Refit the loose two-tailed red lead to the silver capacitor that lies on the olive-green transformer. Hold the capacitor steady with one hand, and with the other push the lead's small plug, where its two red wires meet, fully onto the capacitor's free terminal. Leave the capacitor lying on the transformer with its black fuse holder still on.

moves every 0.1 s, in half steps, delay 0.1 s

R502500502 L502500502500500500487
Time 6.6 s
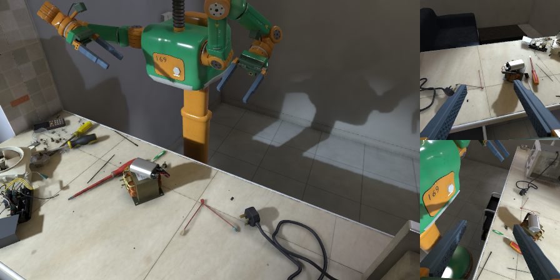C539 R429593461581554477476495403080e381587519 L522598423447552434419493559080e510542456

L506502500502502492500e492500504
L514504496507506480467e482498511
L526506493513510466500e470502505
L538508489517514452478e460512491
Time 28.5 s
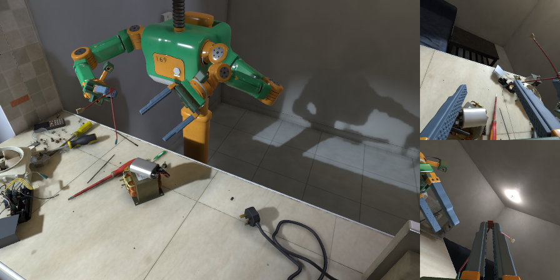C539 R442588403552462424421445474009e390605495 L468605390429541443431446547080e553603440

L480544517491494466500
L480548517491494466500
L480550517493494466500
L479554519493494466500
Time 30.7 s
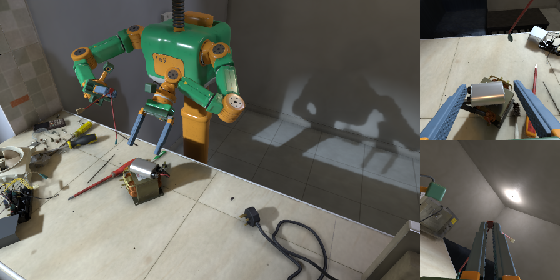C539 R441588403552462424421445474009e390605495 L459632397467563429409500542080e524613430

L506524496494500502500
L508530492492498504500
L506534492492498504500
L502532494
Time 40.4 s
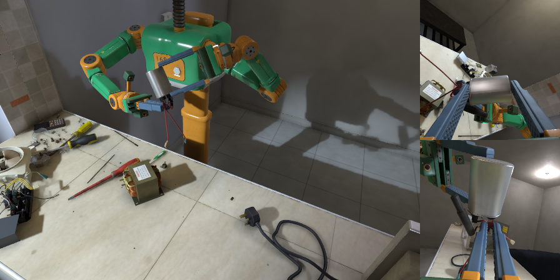C539 R476599403571470436431488429009e402606481 L475582411410529469459419542070e558603446

R502496508500498498500
R500496508502498496500
R500494508504498494500
R498494506506496492500
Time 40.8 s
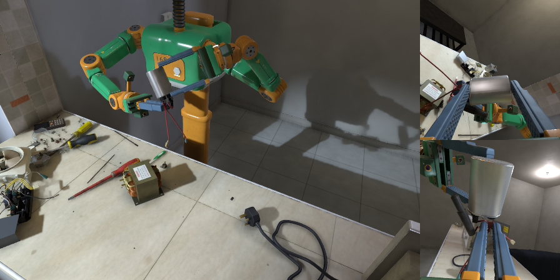C539 R476599404571470436431490428009e402606481 L475582411409530470459419542070e558603446

R498492508508496490500
R496492508508496490500
R496490508508496490500
R496490508506496490500
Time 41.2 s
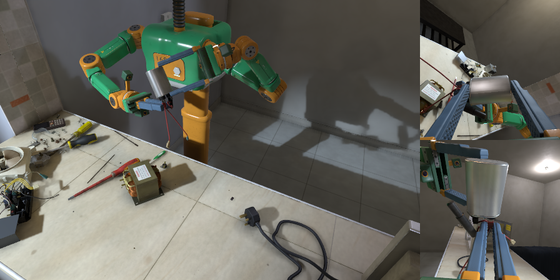C539 R475598404571471436432498426009e401605482 L475581411409529470460418542070e558603446

R496488508
R494488508
hold
hold
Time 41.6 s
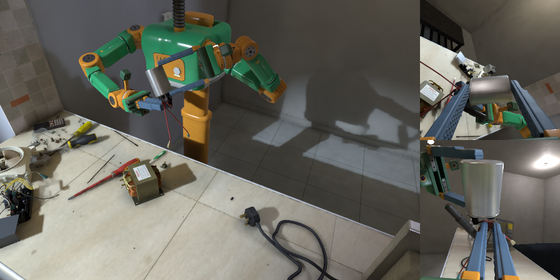C539 R475598404571471436433502426009e401605482 L475581411409528470461418542070e558603446

hold
R496488510
R496486510
R496488510
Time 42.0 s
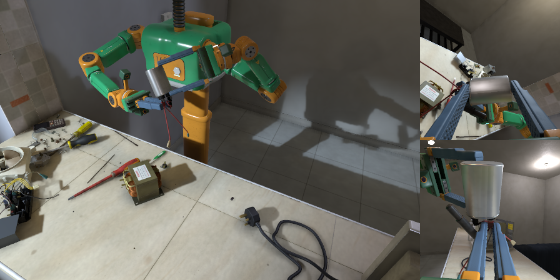C539 R475598404571471436434502425009e401604482 L475581411409528470461418543070e558603446

R496486510
R496486510
R496486510
hold
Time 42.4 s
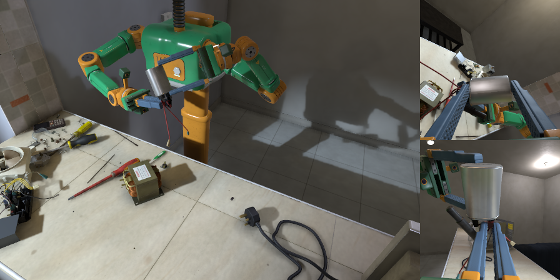C539 R475597405571471436433503425009e400604482 L475581411408527470462418543070e558603446

hold
hold
R496488508
R494486510
R494486510
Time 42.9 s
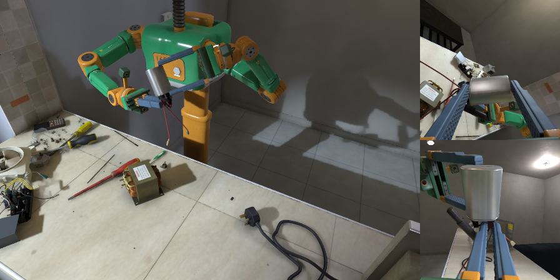C539 R474597405571471436433503425009e400604483 L475581411409527470462418543070e558603446

R494484510
hold
hold
hold
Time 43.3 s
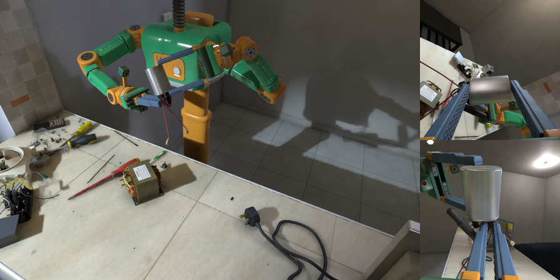C539 R474596405571472435433503425009e399604483 L474581412408526471463418543070e558604446

R498492506
R500496504
R500500504
R502502502
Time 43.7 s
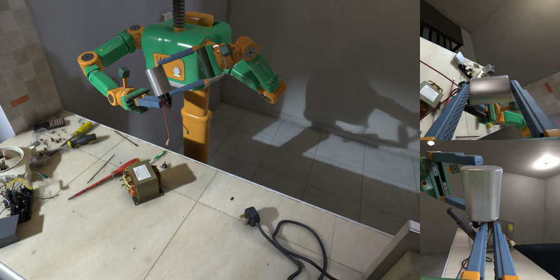C539 R474596405571471436434503425009e400604483 L475581411408527470462418543070e558603446

R502504502
R502504502
R500504502
R500504502
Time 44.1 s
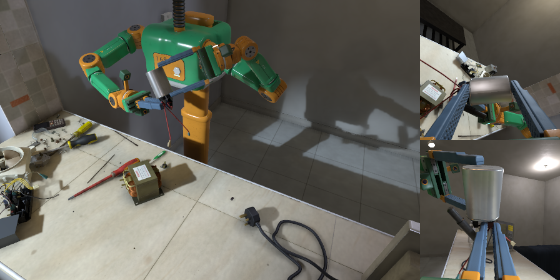C539 R475597405571469436434503425009e401605482 L475582411409529469460419542070e558603446

hold
R500502502
hold
hold
R500502502500500500510
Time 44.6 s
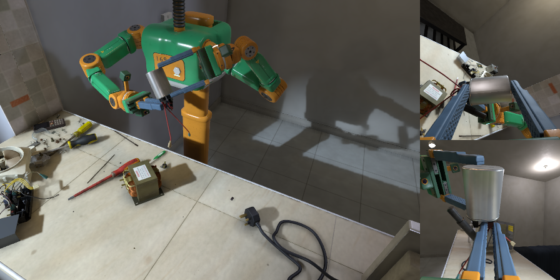C539 R475598404571469436434502425009e402605482 L475582411410530469459419542070e558603446

R500502504500500500505
R500500504
hold
R494502510
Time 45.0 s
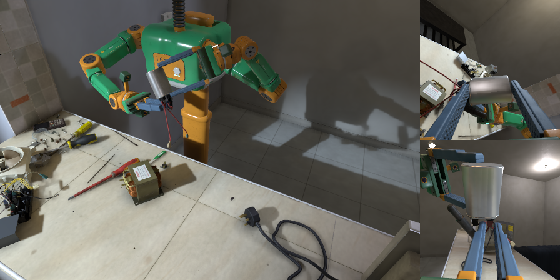C539 R475598404571469436434502425014e402605481 L475582411410529469459419542070e558603446

R483506520
R469510531
R457514541
R447514549500500500508
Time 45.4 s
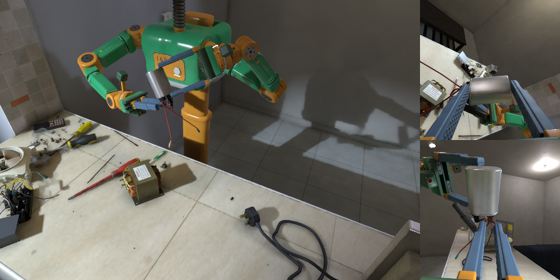C539 R471600408571469436434502425014e399606484 L475582411409529469459419542070e558603446

R443510548
R445506548500500502506
R447504547
R455502539498498500503
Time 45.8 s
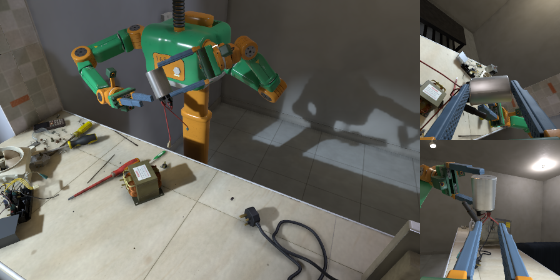C539 R459602418570470436433503426028e390604495 L475582411409529469459419542070e558603446

R469502527
R482502517
hold
hold
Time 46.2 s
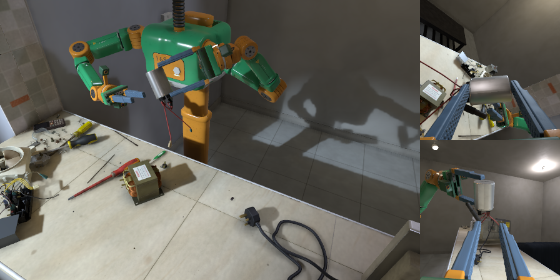C539 R453603422571469436434502425031e386602501 L475582411410529469459419542070e558603446

hold
R500498504
hold
hold
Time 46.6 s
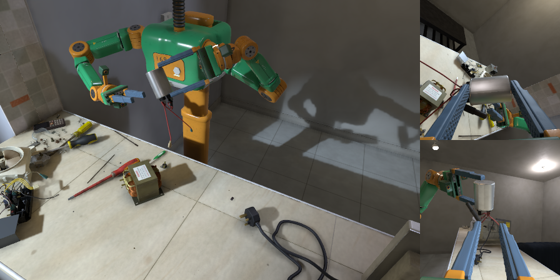C539 R453602422571469437434502425031e386602501 L475582411410529469459419542070e558603446

hold
hold
hold
hold
Le488510490
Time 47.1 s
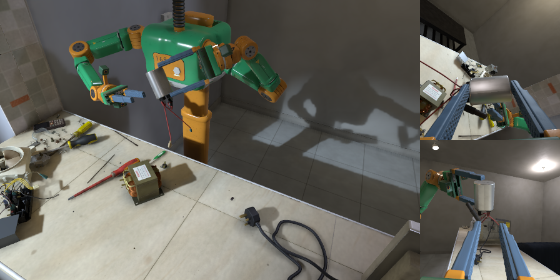C539 R453602422571469437434502425031e386602501 L475582411410529469459419542070e558603446

Le480516483
L496510500496498494500
L490522496492496488500
L486538492487492482500
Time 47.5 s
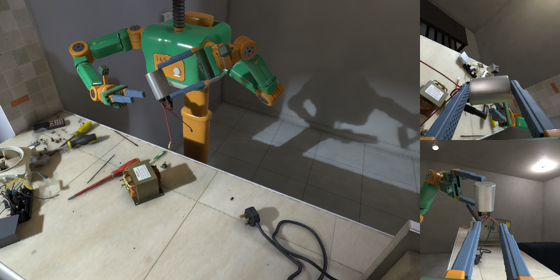C539 R453602422571469436434502425031e386602501 L475584410411532468456421543070e556605444

L482552488483488476500
L480560485481488469500e504472496
L480562483481488469500e490478486
L480562483481488469500
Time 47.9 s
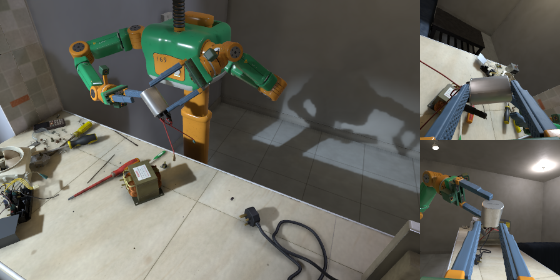C539 R453602422571469436434502425031e386602501 L471595407421543457440436548070e557601444

L480560483481488469500
L482558484481488469500
L482558484481488467500
L480556485481488467500
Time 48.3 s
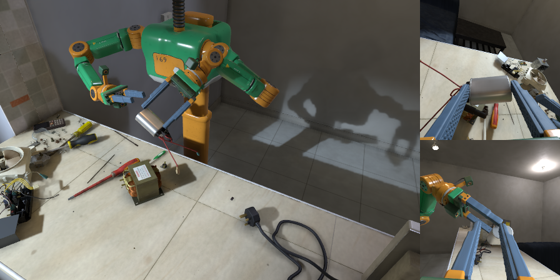C539 R453602422571469436434502425031e386602501 L467608402435551443424458549070e550603438

L480556485481488469500
L482556486481488471500
L482558486481488469500
L482558486481488469500
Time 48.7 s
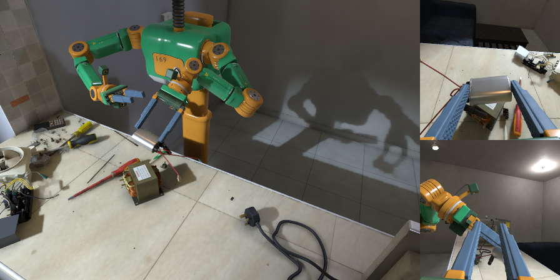C539 R453602422571469436434502425031e386602501 L464618398451555432414479546070e537609432

L484560486483488472500
L488566490489492482500
L492568496494498490500
L498558500
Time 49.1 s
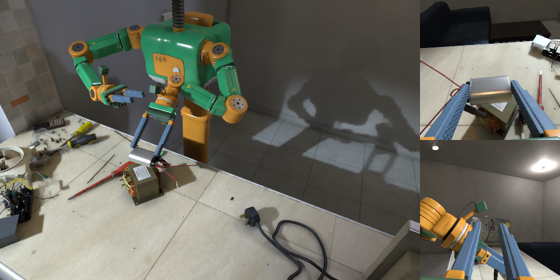C539 R453602422571469436434502425031e386602501 L460633395467554422408502540070e527615431

L500540502
L500522504
hold
hold
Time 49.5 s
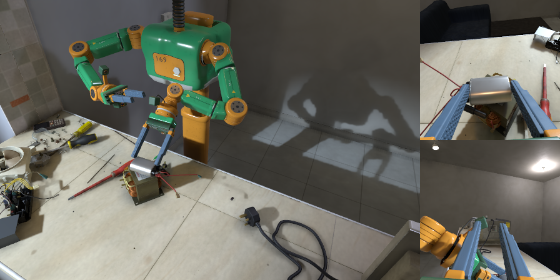C539 R453602422571469437434502425031e386602501 L460641394467554423409503541070e528618433

hold
hold
L502498502
hold
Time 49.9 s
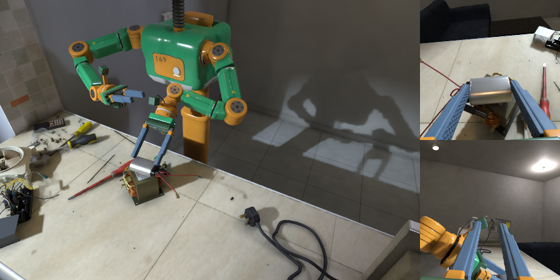C539 R453602422571469437434502425031e386602501 L460641395467554423409503541070e528618433

hold
L502502502
L502504500
L502504500
L502504500
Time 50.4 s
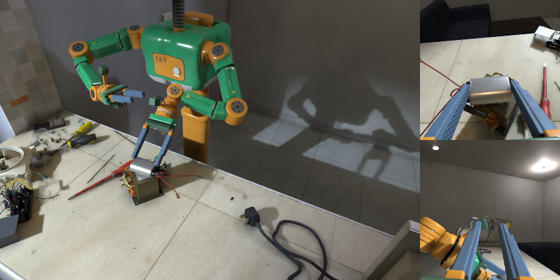C539 R453602422571469437434502425031e386602501 L460641394467554423409503541070e528618434

L502506502
L500498502
L500498502
hold
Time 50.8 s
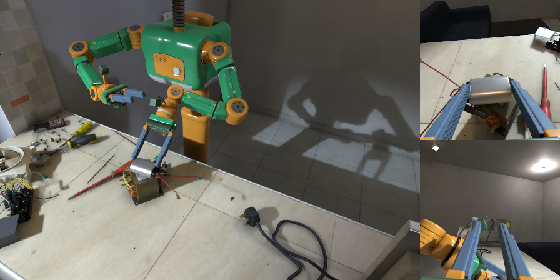C539 R453602423571469437434502425031e386602501 L460642394467554422409503541070e528619434

hold
hold
hold
hold
L502500502500500500510
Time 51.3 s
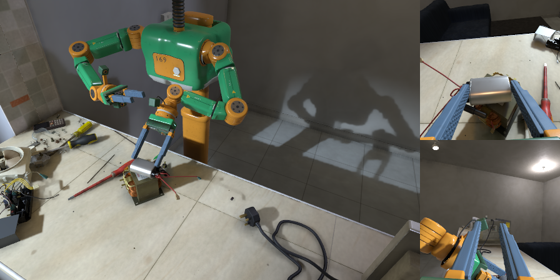C539 R453602423571469437434502425031e386602501 L460641394467554423409503541070e528618434

hold
hold
hold
L500498502
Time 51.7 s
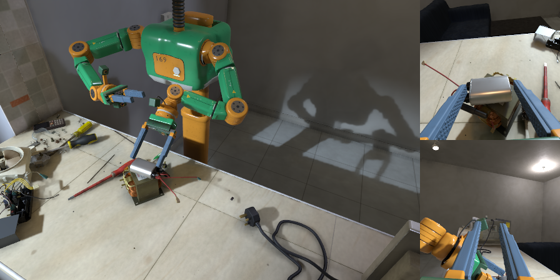C539 R453602423571469437434502425031e386602501 L460642394467554423409503541080e528618434

R496500506 L502488506
R488500512 L506474510
R479498519 L510458514502500500500
R473498523 L511446518506500500500
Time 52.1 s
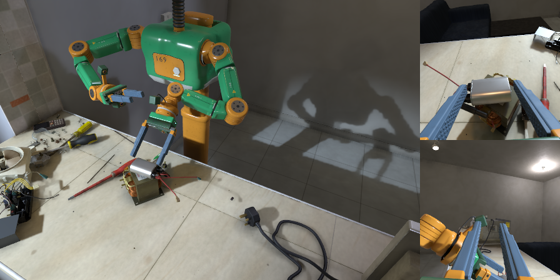C539 R452603423571469436434502425031e386601502 L460639395467554423409503541080e528618433

R469500523 L515442518510500498500
R471500523 L515446518510500498500
R480498517 L514458514508500498500
R488500512 L510472510506502498500
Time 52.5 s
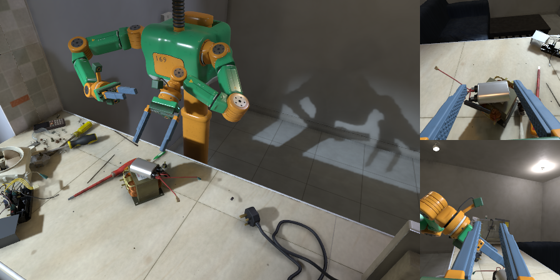C539 R447602427571469436434502425031e384599508 L463629398467558426409501541080e527612430

R494500506 L506486504
hold
hold
hold
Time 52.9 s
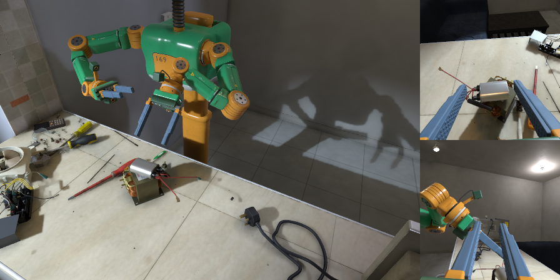C539 R444602429571469436434502425031e383599509 L464624399467561428409501542080e527610429

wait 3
R504500500 L502498500
hold
hold
L502500502
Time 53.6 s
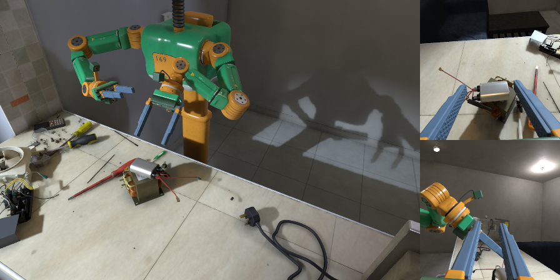C539 R444602429571469437434502425031e383599509 L464624399467561428409501542080e527610429

hold
hold
hold
hold
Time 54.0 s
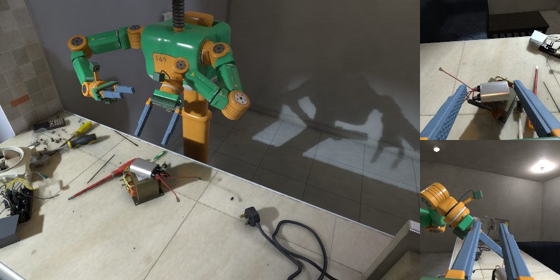C539 R444602429571469437434502425031e383599509 L464624399467561428409501542080e527610429

hold
hold
hold
hold
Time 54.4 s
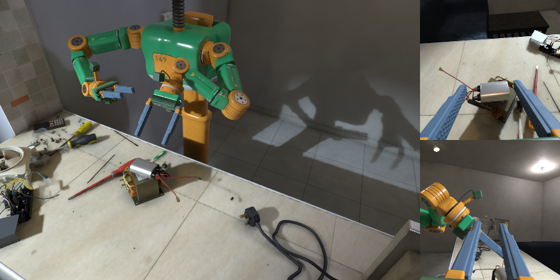C539 R444602429571469436434502425031e383599509 L464624399467561428409501542080e527610429

done
